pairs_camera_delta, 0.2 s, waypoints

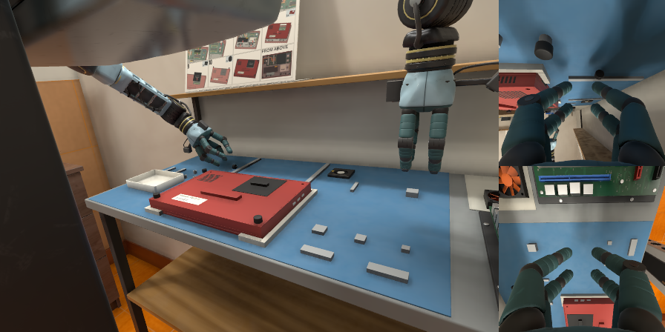R 272 -11 424, 11 95 30, -57 31 -76, 26, tips 19 -21 131, 19 21 131, -19 21 131, -19 -21 131. L -86 -31 858, 74 66 -8, 43 -39 81, 26, tips 19 21 131, 19 -21 131, -19 -21 131, -19 21 131. Base. Camera 1073, -11 -95 -30

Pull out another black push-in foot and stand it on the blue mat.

R: position x=+0 y=+0 z=+0 rotation rx=+0.0 ry=+0.0 rz=+0.1 grip=+1 thumb thumb_x=+0 thumb_y=+0 thumb_z=+0 index index_x=+0 index_y=+0 index_z=+0 middle middle_x=+0 middle_y=+0 middle_z=+0 ring ring_x=+0 ring_y=+0 ring_z=+0 | L: position x=+29 y=+2 z=+15 rotation rx=-5.2 ry=-3.8 rz=-0.7 grip=+1 thumb thumb_x=+0 thumb_y=+0 thumb_z=+1 index index_x=+0 index_y=+0 index_z=+1 middle middle_x=+0 middle_y=+0 middle_z=+0 ring ring_x=+0 ring_y=+0 ring_z=+0 | base forward=+0 left=+0 turn_left=+0.0
